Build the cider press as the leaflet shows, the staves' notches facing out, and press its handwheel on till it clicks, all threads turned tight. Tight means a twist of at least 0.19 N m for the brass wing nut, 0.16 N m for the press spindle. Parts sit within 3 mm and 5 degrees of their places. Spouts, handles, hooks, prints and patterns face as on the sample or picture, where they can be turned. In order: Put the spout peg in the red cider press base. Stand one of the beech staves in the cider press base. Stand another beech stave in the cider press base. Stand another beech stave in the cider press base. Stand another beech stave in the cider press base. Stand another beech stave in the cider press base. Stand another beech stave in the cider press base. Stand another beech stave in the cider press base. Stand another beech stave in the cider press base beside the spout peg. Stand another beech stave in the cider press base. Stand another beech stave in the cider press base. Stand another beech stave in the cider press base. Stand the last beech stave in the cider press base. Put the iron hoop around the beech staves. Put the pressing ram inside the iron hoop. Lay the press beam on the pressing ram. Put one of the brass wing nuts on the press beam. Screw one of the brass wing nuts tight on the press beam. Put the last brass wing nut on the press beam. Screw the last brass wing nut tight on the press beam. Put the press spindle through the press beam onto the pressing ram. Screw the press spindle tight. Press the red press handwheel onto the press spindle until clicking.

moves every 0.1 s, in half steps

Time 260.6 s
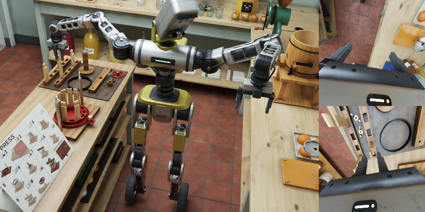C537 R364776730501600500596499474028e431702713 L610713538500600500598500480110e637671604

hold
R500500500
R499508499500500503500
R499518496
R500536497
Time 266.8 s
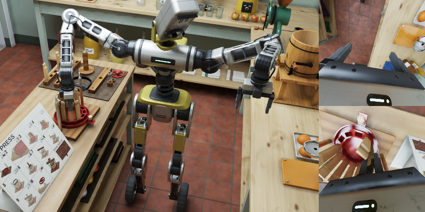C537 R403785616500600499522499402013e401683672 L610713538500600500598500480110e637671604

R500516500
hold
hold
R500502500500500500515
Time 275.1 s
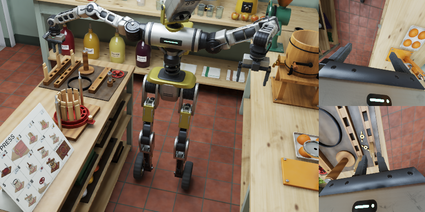C537 R353782760500600500404500526028e419700745 L619713590500600500598500479110e648671655

R500556500e494544500
R500554500e497548503
R499542501e499534499
R500526500e499522499 Le500500500
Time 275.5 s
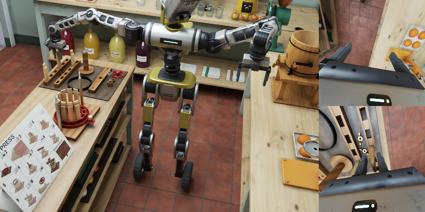C537 R353792760500600500404500526028e418709745 L619713590500600500598500479110e648672655

R500510500e500512500
R500502500
hold
R500500500500500500472
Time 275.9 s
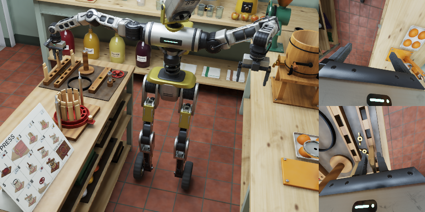C537 R353793760500600500404500526028e418710745 L619713590500600500598500479110e648671655

hold
hold
hold
R500498500
R500488500
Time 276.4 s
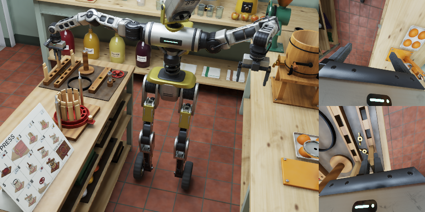C537 R353792760500600500404500526013e418710745 L619713590500600500598500479110e648671655

R500474500
R503458497500498500500
R507448490500496500500
R524454467500490500500
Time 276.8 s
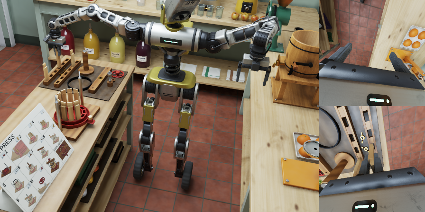C537 R354783758500600500403500524013e419703747 L619713590500600500598500479110e648671655

R541468442500482500500
R554480424500476500500
R561490414499474499500
R564498411499474499500
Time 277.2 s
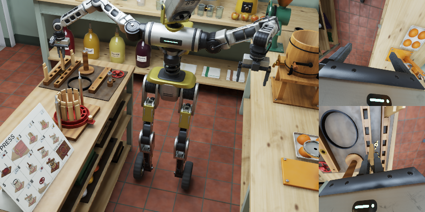C537 R365779742500600501400500507013e426689752 L619713590500600500598500479110e648671655

R565502412499474499500
R565504412499472499500
R562506412499472499500
R562508412499474499500
